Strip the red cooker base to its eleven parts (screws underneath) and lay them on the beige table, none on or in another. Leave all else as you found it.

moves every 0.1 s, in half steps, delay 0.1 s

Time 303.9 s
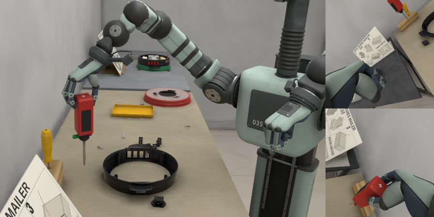C519 R450577471500600500413500450037t513515605i517564605m503564605r490555601e497531544 L565585427500600500589500546000t518462567i514460605m505463562r491466556e654528430

hold
hold
hold
hold
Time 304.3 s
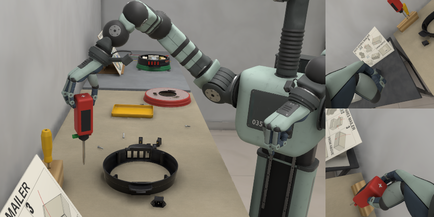C519 R450577471500600500413500450037t513515605i517564605m503564605r490555601e497531544 L565585427500600500589500546000t518462567i514460605m505463562r491466556e654528430

hold
R482496500496510500500
R461496497491520500500e505496478
R448496494488526499500e504498471
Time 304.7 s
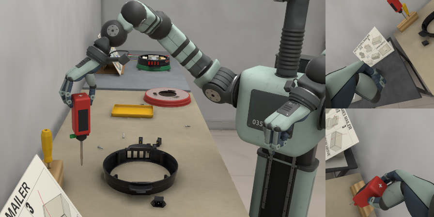C519 R445577470500600497410499457037t513515605i517564605m503564605r490555601e497531542 L565585427500600500589500546000t518462567i514460605m505463562r491466556e654528430

R444492493487528500500
R442494494487528500500
R444496493487528502500
R446502493489522501500t500524493m501492498r500499500
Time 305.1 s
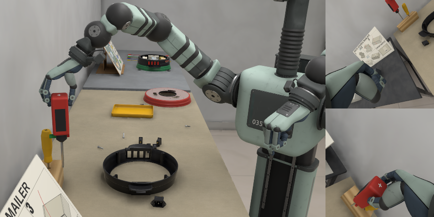C519 R434577469500599488403497475037t513515605i517564605m503564605r490555601e496532536 L565585427500600500589500546000t518462567i514460605m505463562r491466556e654528430

R450508493492514502500
R463512496
R477510498
R491502500
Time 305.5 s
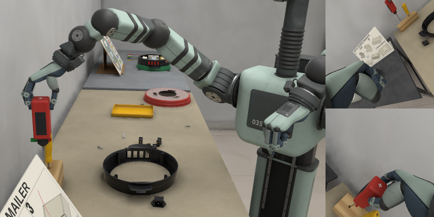C519 R423580467498599484401495484037t511515604i517564605m504565605r490554601e495536529 L565585427500600500589500546000t518462567i514460605m505463562r491466556e654528430

R501496502
hold
R505496502500502500500t503524494m500491498r500501500
hold
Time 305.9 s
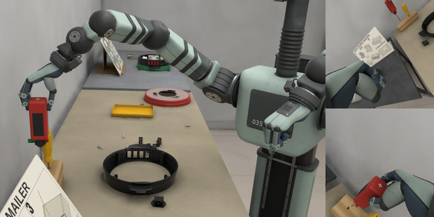C519 R422580467497599484401495484037t511515604i517564605m504565605r490554601e495537527 L565585427500600500589500546000t518462567i514460605m505463562r491466556e654528430

R503498501
hold
hold
R507506501
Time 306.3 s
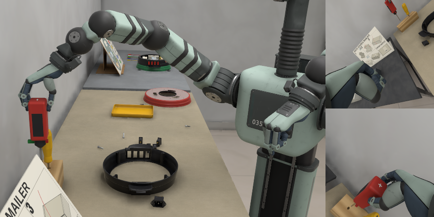C519 R422580467498599484401495485037t512515604i517564605m503565605r490555601e495537527 L565585427500600500589500546000t518462567i514460605m505463562r491466556e654528430

R509518500
R506520499
R504514500
R504514500
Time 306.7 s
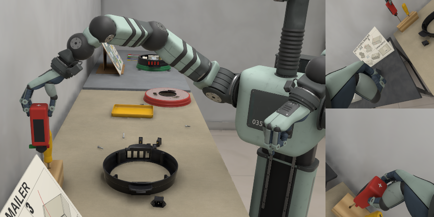C519 R423584466498599484401495485037t512515604i517564605m503565605r490555601e494538528 L565585427500600500589500546000t518462567i514460605m505463562r491466556e654528430

R505516502
R504518503t504524494r500499500
R502516504
R503508501
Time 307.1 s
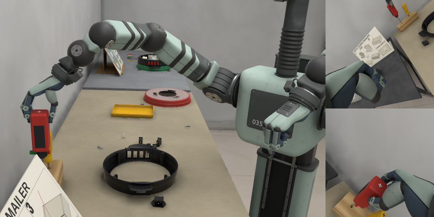C519 R423588466497599484401495485037t513515604i517564605m503564605r490555601e492539530 L565585427500600500589500546000t518462567i514460605m505463562r491466556e654528430

hold
hold
hold
R503510507
R502524510
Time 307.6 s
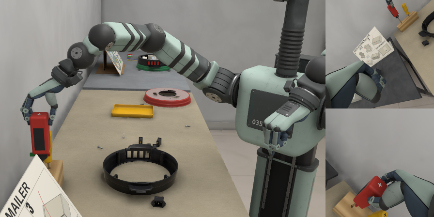C519 R423589466497599484401495485036t514515604i517564605m503564605r490554601e492540530 L565585427500600500589500546000t518462567i514460605m505463562r491466556e654528430

R502530510
R503530507
R504530505
R504528503
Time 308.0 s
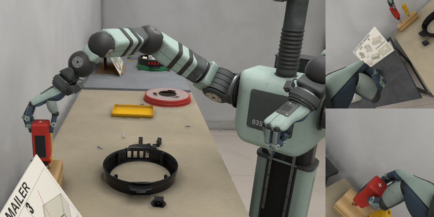C519 R423597468497599484401495485036t514515604i517564605m503564605r490554601e489543533 L565585427500600500589500546000t518462567i514460605m505463562r491466556e654528430

R503524501
R503518501
R504508503t501524493r500501500
hold
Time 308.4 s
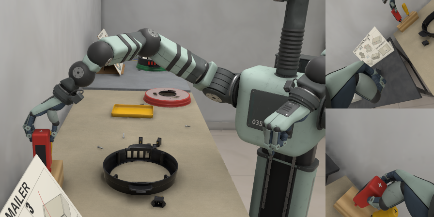C519 R423603468497599484401495485036t514515604i517564605m503564605r490554601e488544534 L565585427500600500589500546000t518462567i514460605m505463562r491466556e654528430

hold
hold
R504500500t500518496i500489498m500494499r500499500
Rt500506500i500496500m500498500
R503498501t500499500i500501500m500501500r500501500
